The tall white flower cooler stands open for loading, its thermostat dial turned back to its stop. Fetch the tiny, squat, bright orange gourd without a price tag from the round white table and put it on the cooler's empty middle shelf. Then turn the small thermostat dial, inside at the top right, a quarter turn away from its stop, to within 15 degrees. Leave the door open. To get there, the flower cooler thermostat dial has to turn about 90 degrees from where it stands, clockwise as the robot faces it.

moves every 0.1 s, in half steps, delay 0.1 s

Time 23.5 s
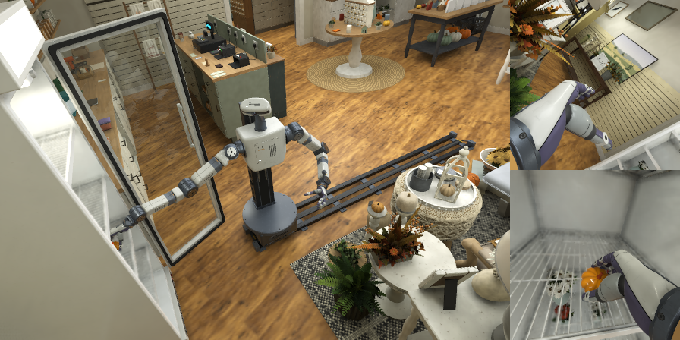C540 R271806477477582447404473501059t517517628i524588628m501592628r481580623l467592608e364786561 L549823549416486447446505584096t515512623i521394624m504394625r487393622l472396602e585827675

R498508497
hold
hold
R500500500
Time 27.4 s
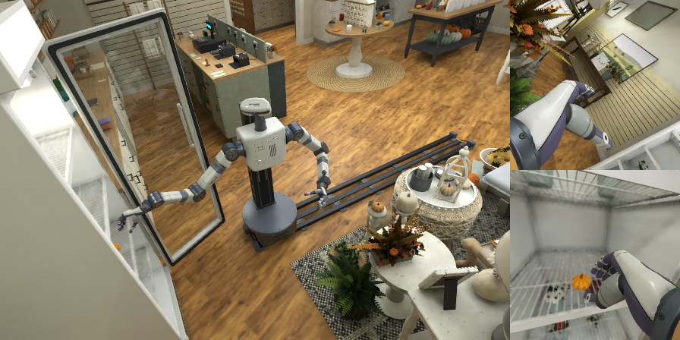C540 R292786493459571443410459513040t515520625i521575626m504574625r487574622l472575609e370812575 L549823549416486447446505584096t515512623i521394624m504394625r487393622l472396602e585827675

R538410561486514523500t500509498i500495499m500496499
R520398553484516527500t500503500i500498500m500499500e496498505
R504390543484516527500t500499500i500501500e482480498
R491386537485516524500e475466490
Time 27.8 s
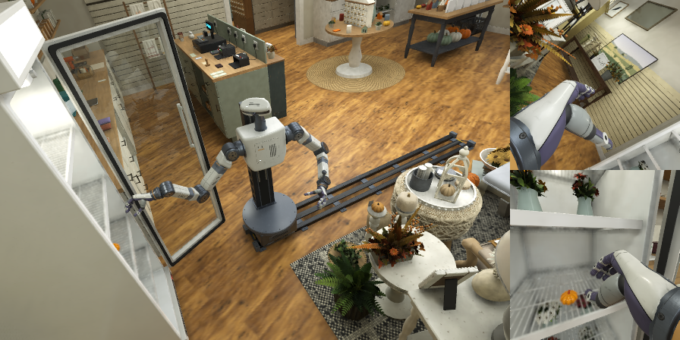C540 R300771506445559441418448524032t515524624i521570625m504571625r487573622l472574609e372817578 L549823549416486447446505584096t515512623i521394624m504394625r487393622l472396602e585827675

R486386533486514523500t500498500e471456485
R483384533488512522500e471452485
R483388533487512520500e471448488
R483386533487514520500e471444488
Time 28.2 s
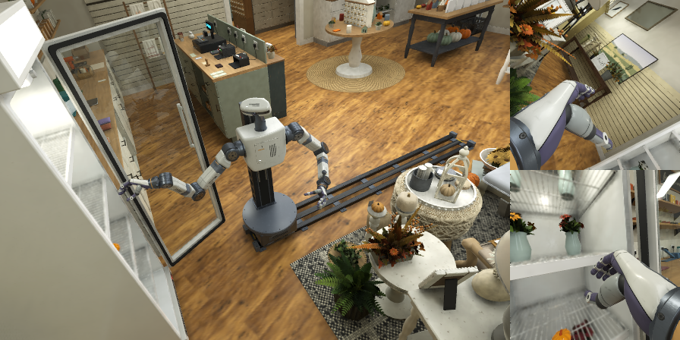C540 R298744514429540443433437539035t515522624i521572625m504572625r487573622l472574609e367809576 L549823549416486447446505584096t515512623i521394624m504394625r487393622l472396602e585827675

R483386533487514520500e470442491
R483386533488512522500e471440492
R483388533488512522500e472438497
R483390533487512520500
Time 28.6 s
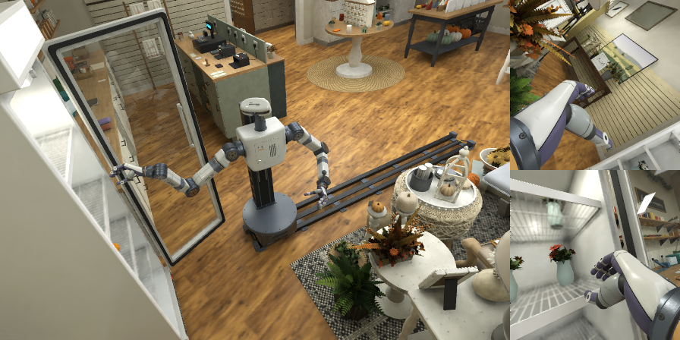C540 R294722520420526446445433550035t515522624i521572625m504572625r487573622l472574609e360797574 L549823549416486447446505584096t515512623i521394624m504394625r487393622l472396602e585827675

R485400529488512518500
R486414523491510515500
R490432518493508514500
R493450514495506510500
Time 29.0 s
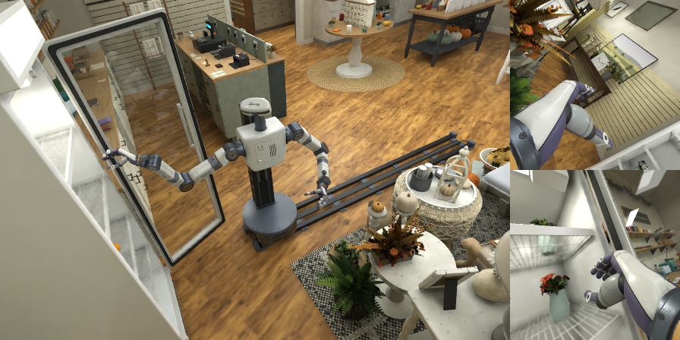C540 R290698527413509452460431560035t515522624i521572625m504572625r487573622l472574609e356784573 L549823549416486447446505584096t515512623i521394624m504394625r487393622l472396602e585827675

R495472508497502507500
hold
hold
R500500500
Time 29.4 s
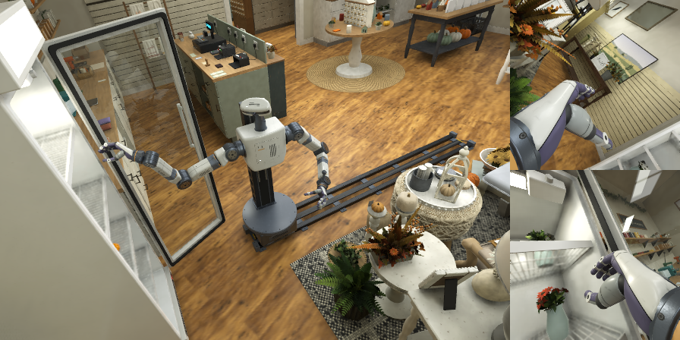C540 R289691529411503454465430562035t515522624i521572625m504572625r487573622l472574609e355780574 L549823549416486447446505584096t515512623i521394624m504394625r487393622l472396602e585827675

hold
R500496500 L500496500
R500490500e498488504 L500490500e500490500
R500482500e498478504 L500480500e500480500
R500472500e499470503 L500472500e498470501
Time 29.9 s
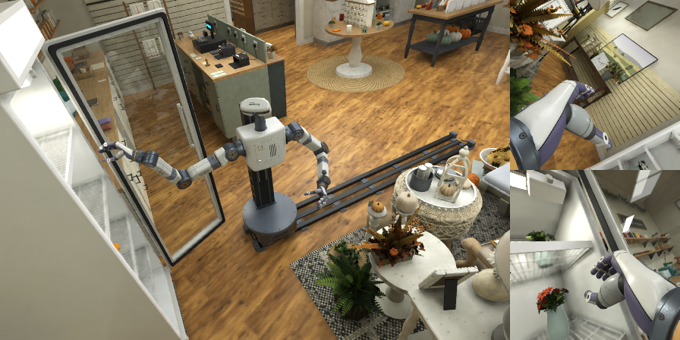C540 R289690529411503454465430563035t515522624i521572625m504572625r487573622l472574609e354779574 L549822549416486447446505584096t515512623i521394624m504394625r487393622l472396602e585826675

R500466500e502466499 L500466500e498464501
R500458500e502458499 L500458500e500458500
R500452500e500452500 L500452500e503454501
R500444500e498444501 L500444500e506452501
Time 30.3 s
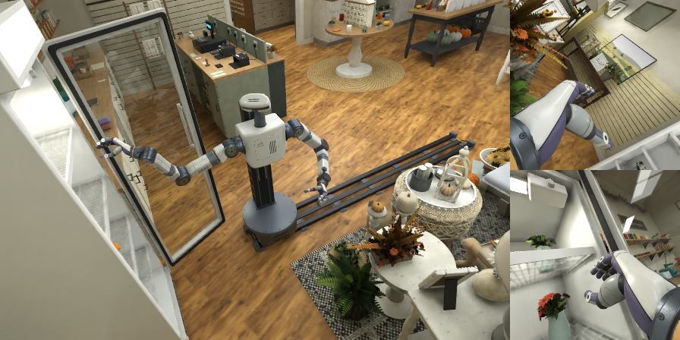C540 R289683529411503454465430563035t515522624i521572625m504572625r487573622l472574609e354772574 L549815549416486447446505584096t515512623i521394624m504394625r487393622l472396602e585819675

R500446500e498444501 L500446500e504452499
R500454500e500454500 L500454500e500456500
R500458500e500458500 L500460500e500456500
R500458500e500458500 L500458500e500456500
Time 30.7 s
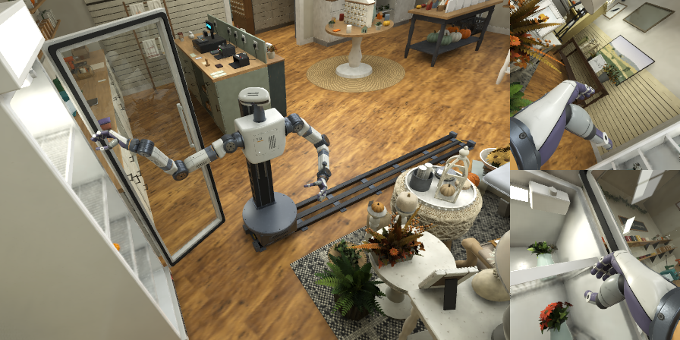C540 R289672529411503454465430563035t515522624i521572625m504572625r487573622l472574609e354761574 L549804549416486448446505584096t515512623i521394624m504394625r487393622l472396602e586809675

R500456500e500456500 L500456500e500456500
R500456500e500454500 L500454500e500456500
R500456500e500456500 L500456500e498456501
R500456500e500456500 L500456500e500456500
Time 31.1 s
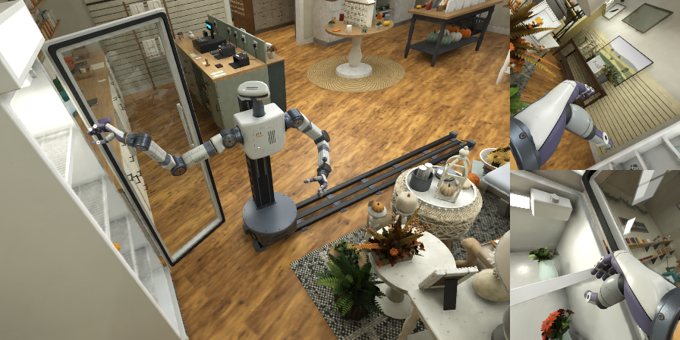C540 R289663529411503454465430563035t515522624i521572625m504572625r487573622l472574609e354752574 L549795549416486447446505584096t515512623i521394624m504394625r487393622l472396602e586800675

R500458500e502458499 L500458500e500458500
R500458500e500458500 L500458500e500458500
R500456500e500456500 L500458500e500458500
R500456500e500456500 L500458500e500458500
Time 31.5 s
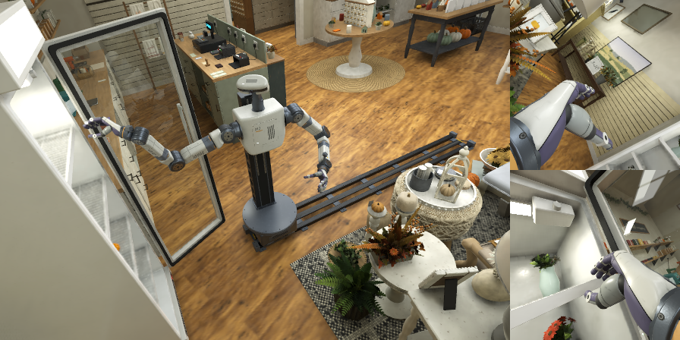C540 R289654529411503454465430563035t515522624i521572625m504572625r487573622l472574609e354743574 L549786549416486447446505584096t515512623i521394624m504394625r487393622l472396602e586791675

R500460500e500458500 L500458500e500458500
R500460500e500460500 L500460500e498458501
R500458500e500456500 L500458500e500458500
R500458500e500458500 L500458500e500458500
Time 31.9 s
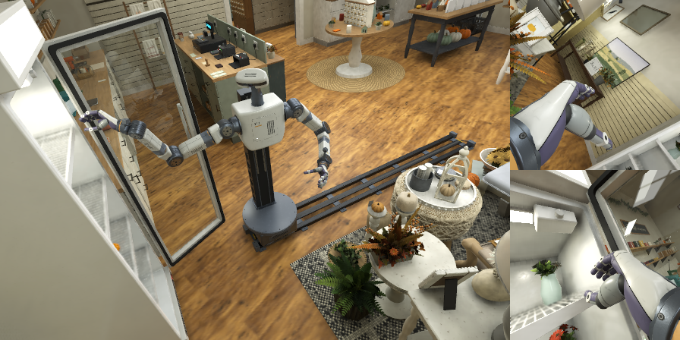C540 R289646529411503454465430563035t515522624i521572625m504572625r487573622l472574609e354734574 L549778549416486447446505584096t515512623i521394624m504394625r487393622l472396602e586782675

R500456500e500456500 L500456500e500456500
R500456500e500456500 L500456500e500456500
R500456500e500456500 L500456500e500456500
R500458500e502456499 L500456500e500456500
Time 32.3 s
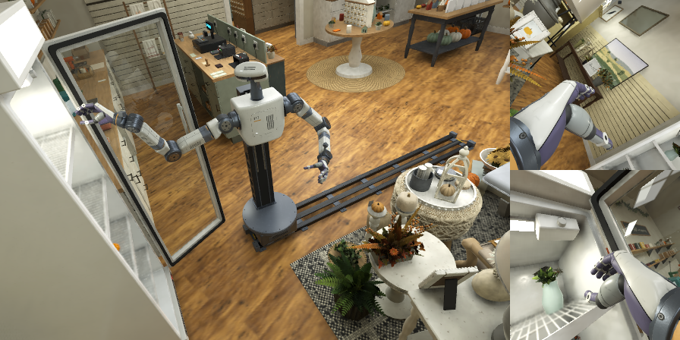C540 R289637529411503454465430563035t515522624i521572625m504572625r487573622l472574609e354725574 L549770549416486447446505584096t515512623i521394624m504394625r487393622l472396602e586773675

R500456500e502456499 L500456500e500456500
R500456500e500456500 L500458500e500458500
R500458500e500458500 L500460500e498458501
R500458500e500458500 L500458500e498458501
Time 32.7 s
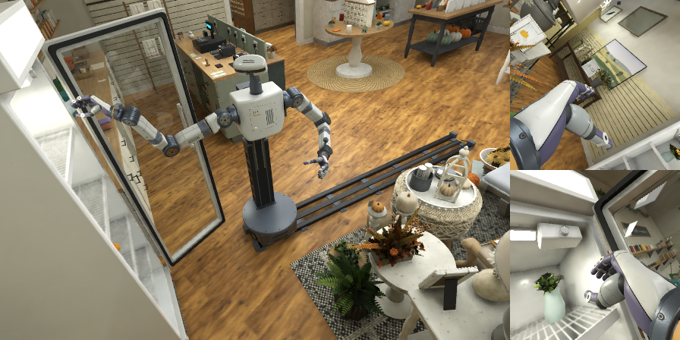C540 R289627529411503454465430563035t515522624i521572625m504572625r487573622l472574609e354716574 L549759549416486447446505584096t515512623i521394624m504394625r487393622l472396602e586764675

R500456500e500456500 L500456500e500456500
R500456500e500456500 L500456500e500456500
R500462500e502460499 L500460500e497458499
R501470502e503470498 L500470500e493462500
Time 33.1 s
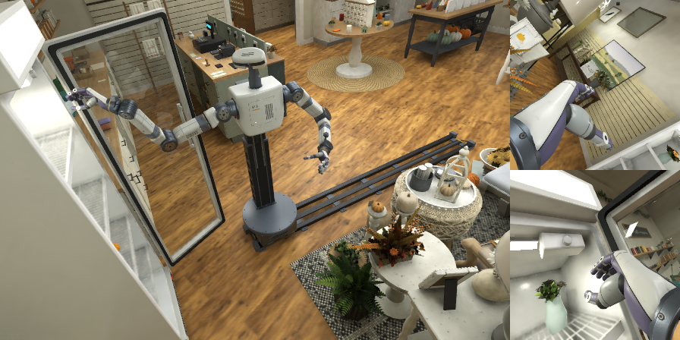C540 R289618529411503454465430563035t515522624i521572625m504572625r487573622l472574609e354707574 L549750549416486447446505584096t515512623i521394624m504394625r487393622l472396602e586755675

R500478500e502478499 L500478500e496472501
R500486500 L500486500e498484501
hold
hold
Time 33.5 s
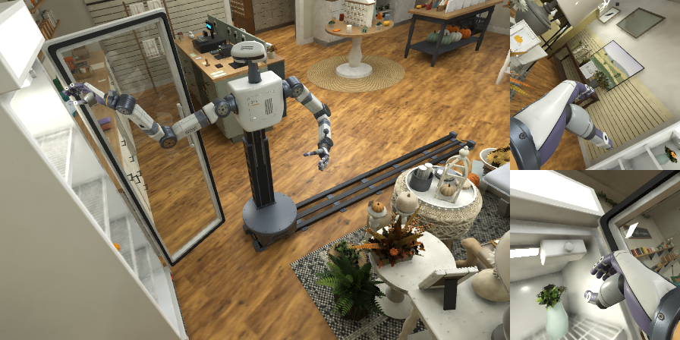C540 R289613529411503454465430563035t515522624i521572625m504572625r487573622l472574609e354702574 L549746549416486447446505584096t515512623i521394624m504394625r487393622l472396602e585749675

hold
hold
R500498500 L500498500
R500490500e500490500 L500490500e500490500
R500478500e500476500 L500476500e500476500
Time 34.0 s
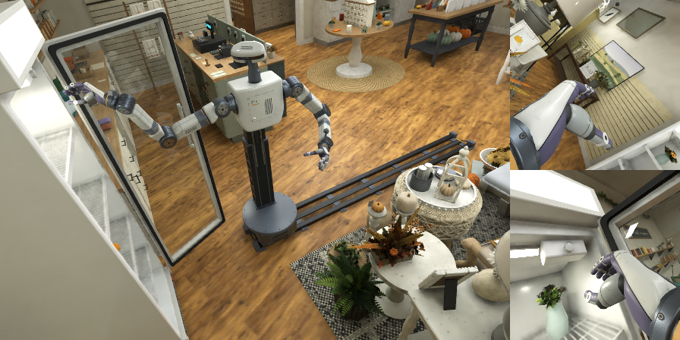C540 R289613529411503454465430563035t515522624i521572625m504572625r487573622l472574609e354702574 L549745549416486447446505584096t515512623i521394624m504394625r487393622l472396602e585749675

R500462500e500460500 L500462500e500462500
R500450500e498450501 L500450500e503454501
R500442500e497442499 L500444500e506450501
R500446500e497446499 L500446500e504450499
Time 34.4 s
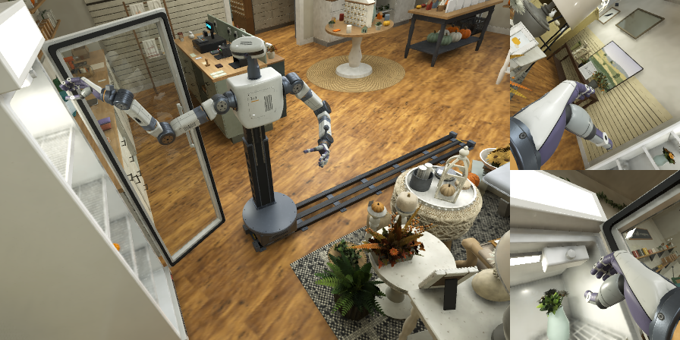C540 R289606529411503454465430563035t515522624i521572625m504572625r487573622l472574609e354695574 L549738549416486447446505584096t515512623i521394624m504394625r487393622l472396602e585742675

R500454500e500454500 L500454500e500454500
R500456500e500454500 L500454500e500454500
R500454500e500454500 L500454500e500454500
R500454500e500454500 L500454500e500454500
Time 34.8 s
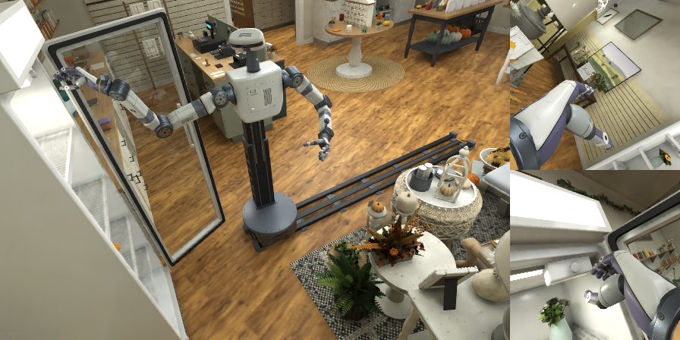C540 R289595529411503454465430563035t515522624i521572625m504572625r487573622l472574609e354684574 L549728549416486447446505584096t515512623i521394624m504394625r487393622l472396602e586733675

R500454500e500454500 L500456500e500456500
R500456500e500456500 L500456500e498456501
R500464500e502464499 L500464500e496458501
R500478500e503476498 L500476500e493468500
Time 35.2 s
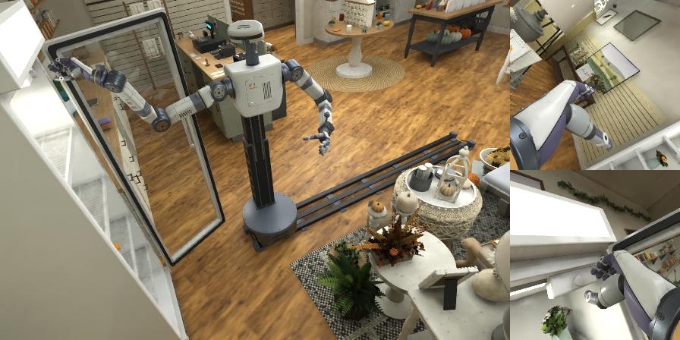C540 R289587529411503454465430563035t515522624i521572625m504572625r487573622l472574609e354675574 L549719549416486447446505584096t515512623i521394624m504394625r487393622l472396602e586723675

R500490500
hold
hold
hold
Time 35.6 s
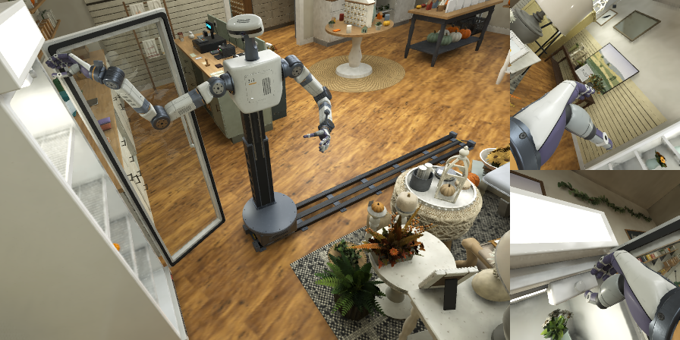C540 R289583529411503454465430563035t515522624i521572625m504572625r487573622l472574609e354672574 L549715549416486447446505584096t515512623i521394624m504394625r487393622l472396602e585719675

hold
R491500497
R477500491499500498500
R464500485
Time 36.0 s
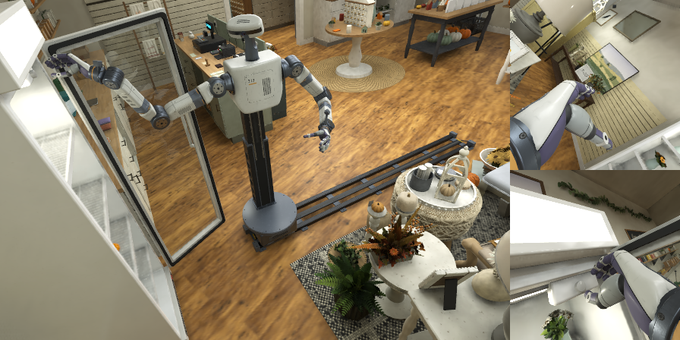C540 R288583529411503454465430563035t515522624i521572625m504572625r487573622l472574609e354672574 L549715549416486447446505584096t515512623i521394624m504394625r487393622l472396602e585719675

R460500483
R462500482 L500500500
R466500484
R472500487
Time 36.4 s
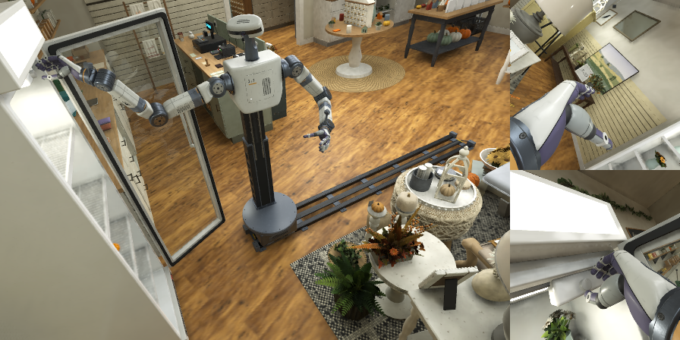C540 R281583526411504454465431563035t515522624i521572625m504572625r487573622l472574609e353668574 L549715549416486447446505584096t515512623i521394624m504394625r487393622l472396602e585719675

R477500491
R483500492
R490498495
hold
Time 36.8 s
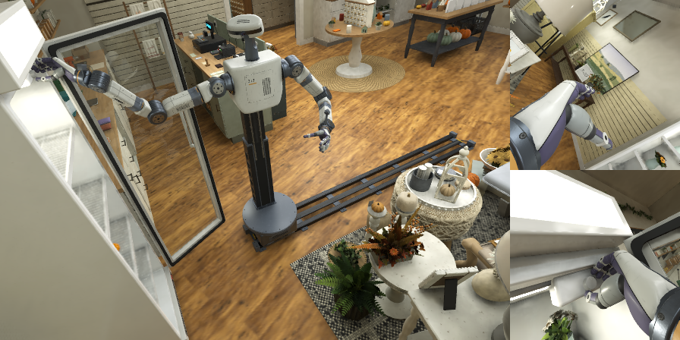C540 R275583523411504454465431563035t515522624i521572625m504572625r487573622l472574609e353664575 L549715549416486447446505584096t515512623i521394624m504394625r487393622l472396602e585719675

hold
R500500500
hold
Rt500505500i500495500m500495500r500495500l500495500
hold
Ri500495500m500495500r500495500l500495500
Rt500499500i500495500m500495500r500495500l500495500
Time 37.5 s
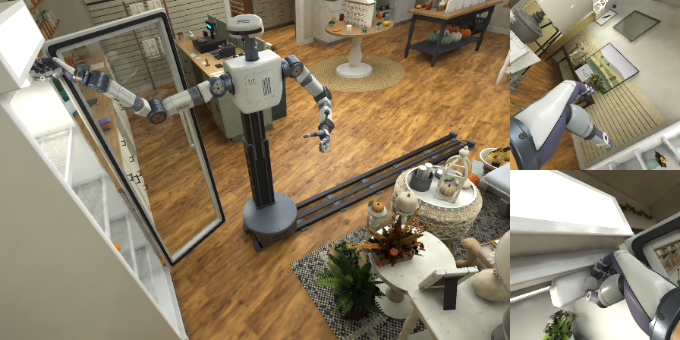C540 R275583523411504454465431563028t515525624i521568625m504568625r487569622l472571609e353664575 L549715549416486447446505584096t515512623i521394624m504394625r487393622l472396602e585719675

Ri500495500m500495500r500495500l500495500
Ri500499500m500495500r500495500l500495500
Ri500501500m500495500r500494500l500495500
Rm500494500r500494500l500495500
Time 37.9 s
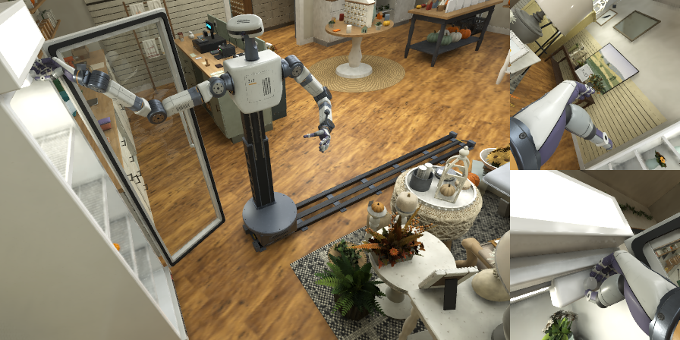C540 R275583523411504454465431563025t515524624i521565626m504563625r487564622l472565609e353664575 L549715549416486447446505584096t515512623i521394624m504394625r487393622l472396602e585719675

Rt500505499i500497499m500498499
Rt501512498i500492498m500497498
Rt501515497i500491498
Rt501515497m500495498
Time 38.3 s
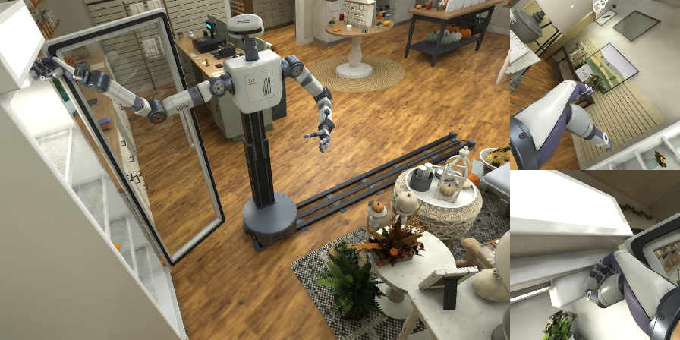C540 R275583523411504454465431563022t515525624i521564625m504561626r487557622l472560609e353664575 L549715549416486447446505584096t515512623i521394624m504394625r487393622l472396602e585719675

Rt502517495i499490497m501494497
Rt502520494i499488496m501493497
hold
R499500498497500499500t502521494i499486496m500491497r500498500l500497500
R499500498490502495500
R499500498480502491500
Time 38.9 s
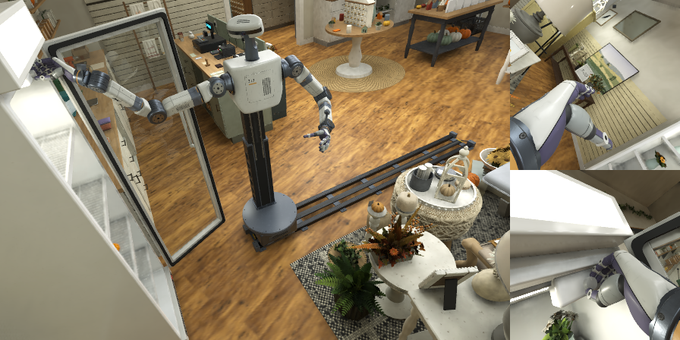C540 R275583523411503454465432564020t514527624i521564625m504560626r487556622l472558609e353664575 L549715549416486447446505584096t515512623i521394624m504394625r487393622l472396602e585719675

R499502498472500487500m501492497
R499502498469500485500t504523493
R499502498465500482500t506526491i500485495m501490496
R499502498465500482500t506529489i500483494m501489495
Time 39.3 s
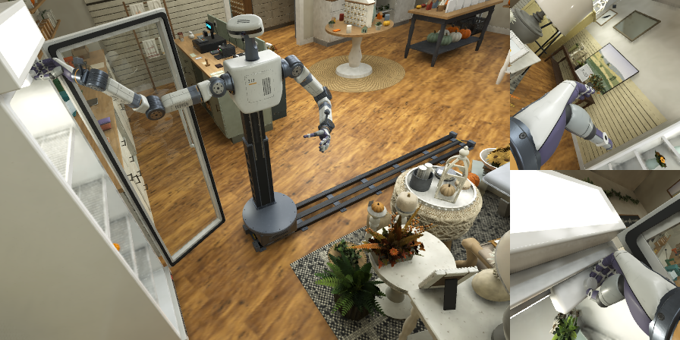C540 R275583523411502454460446575020t513527624i521563626m504561626r487555622l472557609e352658575 L549715549416486447446505584096t515512623i521394624m504394625r487393622l472396602e585719675

R499502498466498484500t505522493i499487495m500491496
R501500497466498484500t504521494
R501500497465500482500t505522493i498486495
R501500497467500483500t504521494m501492497
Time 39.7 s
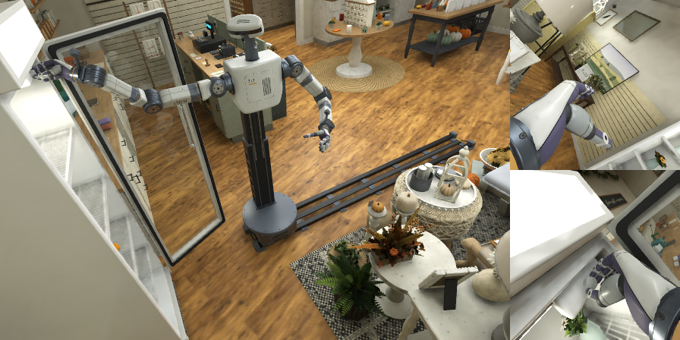C540 R275583523411501454455475586020t515527624i521564625m503560626r487555622l472557609e351650577 L549715549416486447446505584096t515512623i521394624m504394625r487393622l472396602e585719675

R501500497467500483500
R499498496466498484500
R501498494466498484500t503523493
R501498494466500484500
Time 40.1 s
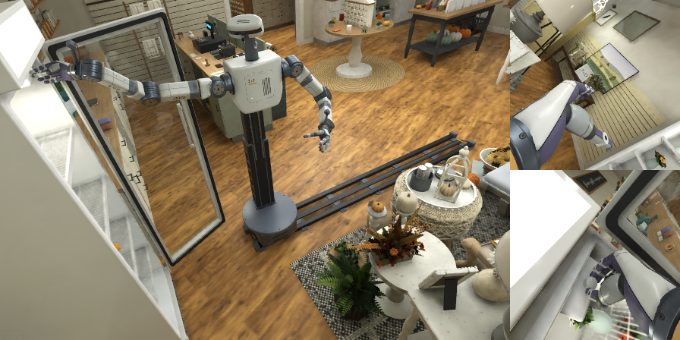C540 R275583523411500454454499589020t515527624i520564625m503560626r487555622l472557609e352641578 L549715549416486447446505584096t515512623i521394624m504394625r487393622l472396602e585719675

R501498494466500484500t503525491i500483494m501490496
R501498494466498484500t504528490i500481494
R499496496466498484500t503529489i500480493m501489495
R499496496466498484500
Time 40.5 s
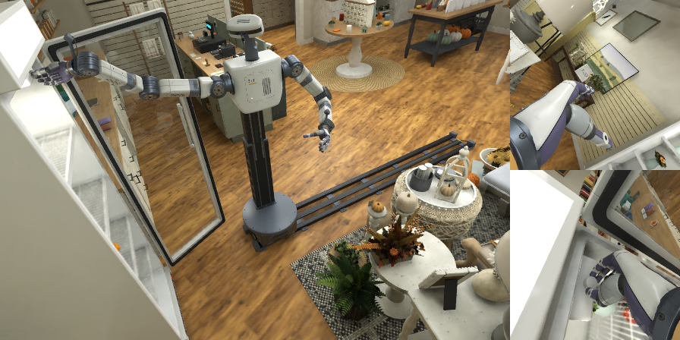C540 R276583523411499454455529585020t515528624i521564626m504561626r487555622l472557609e354633578 L549715549416486447446505584096t515512623i521394624m504394625r487393622l472396602e585719675

R501496494466500484500
R501498494466498484500
R501498494464498485500
R501498494464498485500t508528490m501487494
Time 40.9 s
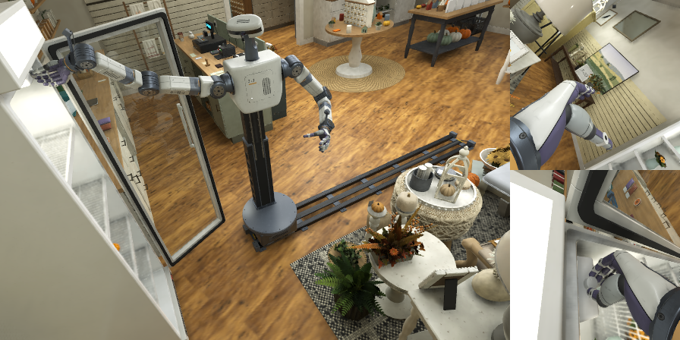C540 R276583523411498455460551576019t512529624i522564626m503562626r487555622l472557609e356627577 L549715549416486447446505584096t515512623i521394624m504394625r487393622l472396602e585719675

R501496494470498486500
R499496496476498489500
R499496496485498495500
hold
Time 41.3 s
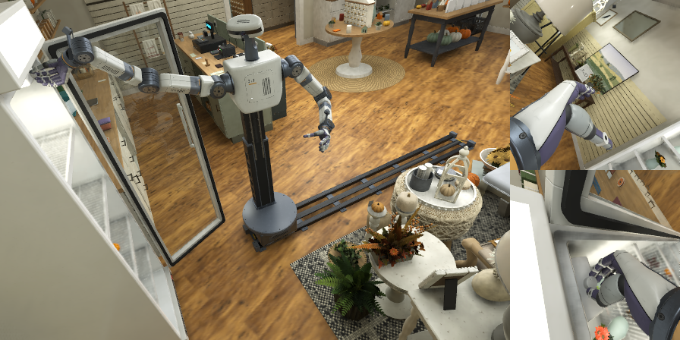C540 R276583523411497455467571562019t513529624i522564626m503562626r487555622l472557609e358624576 L549715549416486447446505584096t515512623i521394624m504394625r487393622l472396602e585719675

R501496497498498501500t508528489i498479492
hold
Rt506521493i498484495m501491496
Rt501507498i499495499m500497499
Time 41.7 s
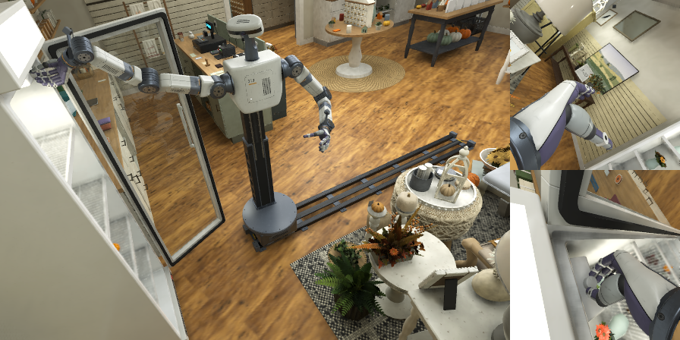C540 R276583522411497455467573560019t515529624i523564626m503561626r487555622l472557609e358624576 L549715549416486447446505584096t515512623i521394624m504394625r487393622l472396602e585719675

R500494500t499499500i500501500m500502500r500501500l500501500
Rt499497500i500503500m500504500r500504500l500504500
Rt499495500i500504500m500505500r500506500l500506500
Rt500485500i499514499m501518499r500518500l500520500
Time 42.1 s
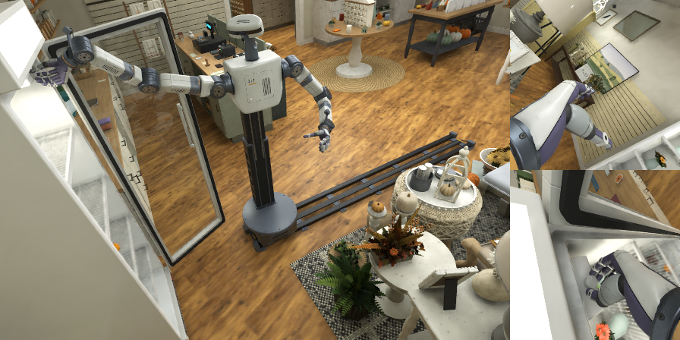C540 R276583522411496455466572560025t514527624i523569626m503565626r487558622l472559609e358624576 L549715549416486447446505584096t515512623i521394624m504394625r487393622l472396602e585719675

R501498502t501475500i500528498m501526498r500531500l498529500
R506500506i498523498r500527500l500527499
R512502507t501488500i499511499m500513499r500517499l501514498
R527500511t502491500i499500500m500504500r500507499l502505498
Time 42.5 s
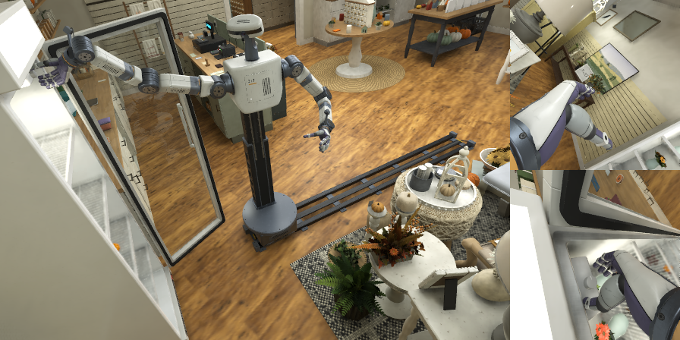C540 R276583523411497454466572560069t513508624i522594625m504590625r487588622l471590609e358624577 L549715549416486447446505584096t515512623i521394624m504394625r487393622l472396602e585719675

R544500517503500501500t503492500m500501501l501503499
R553504523509500503500t503492500i500498501
R551514524520500509500t501498500
R542524520530500514500t500502500
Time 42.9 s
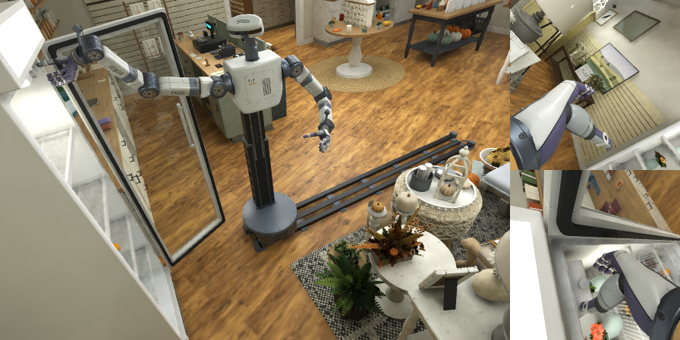C540 R285583527411497454465569563079t516499624i521592625m504592625r487592621l472593608e355630579 L549715549416486447446505584096t515512623i521394624m504394625r487393622l472396602e585719675

R537530516537502516500
R536532515541502519500
R537532516541500519500
R540532517541500519500
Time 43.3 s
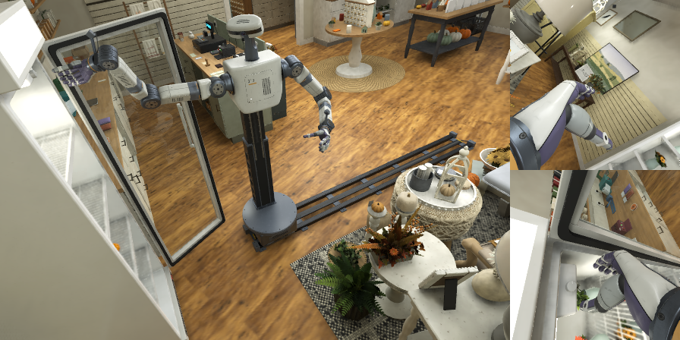C540 R292588530411498454459549577076t516501624i521592626m504592625r487592621l472594608e351644578 L549715549416486447446505584096t515512623i521394624m504394625r487393622l472396602e585719675

R541530519541502519500
R537528516538502518500e506574491
R530526514534500516500e506568498
R525522512528500513500e506552501
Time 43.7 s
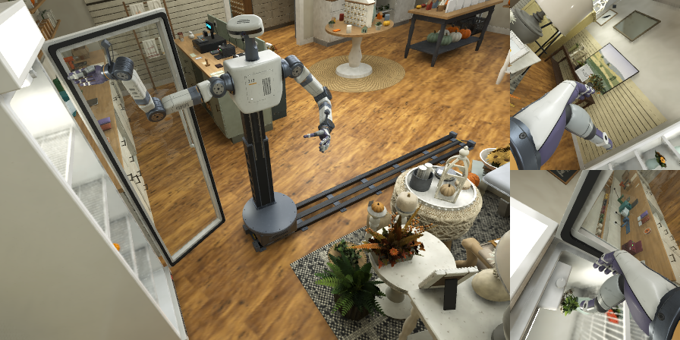C540 R302594534412499453453517587076t516501624i521592626m504592625r487592621l472594608e352661575 L549715549416486447446505584096t515512623i521394624m504394625r487393622l472396602e585719675

R519518511524502511500e506540501
R512510507e502522503
hold
hold
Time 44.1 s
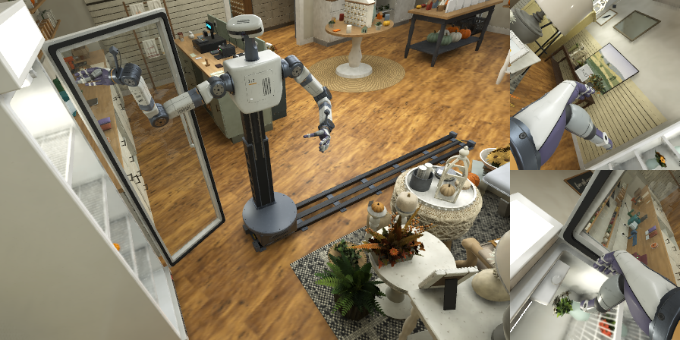C540 R305597536412500453453502588075t516501624i521592626m504592625r487592621l472594608e353669576 L549715549416486447446505584096t515512623i521394624m504394625r487393622l472396602e585719675

R499500498500500500500
hold
hold
hold
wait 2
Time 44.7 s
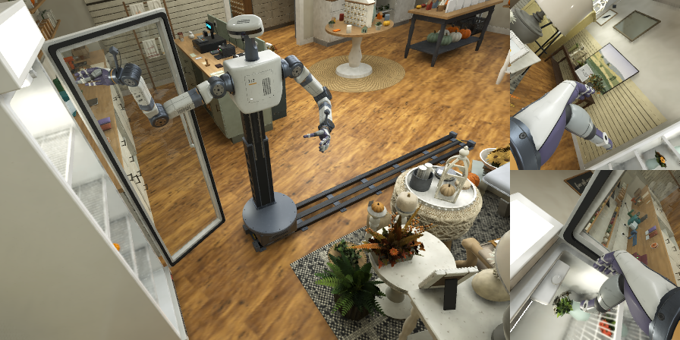C540 R305597536412500453453502588075t516501624i521592626m504592625r487592621l472594608e353669576 L549715549416486447446505584096t515512623i521394624m504394625r487393622l472396602e585719675

hold
hold
hold
hold
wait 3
